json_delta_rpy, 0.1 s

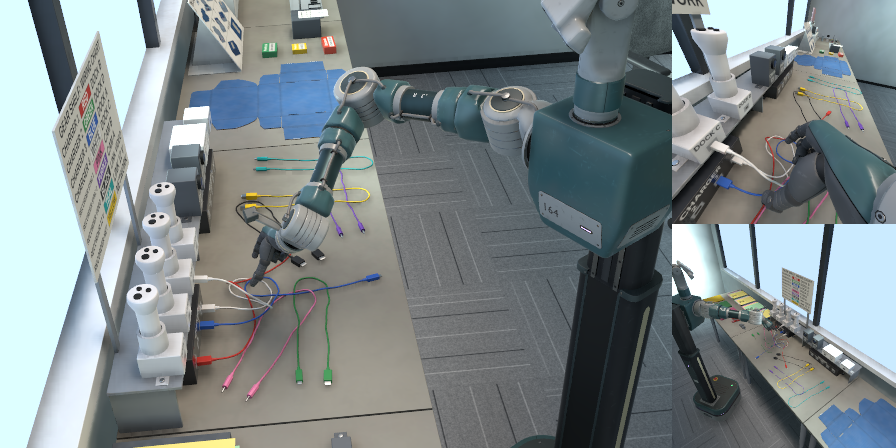R 450 -490 148, 43 -25 -87, -51 -86 0, 52, tips 18 2 124, 15 97 125, 6 43 74, -10 40 66, -21 39 60. Base. Camera 1038 721 1168, -45 -69 -57, -82 58 -5

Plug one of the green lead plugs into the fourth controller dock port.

{"arm": {"grip": 0.73, "thumb": {"thumb_x": -1.4, "thumb_y": -1.1, "thumb_z": -0.3}}}
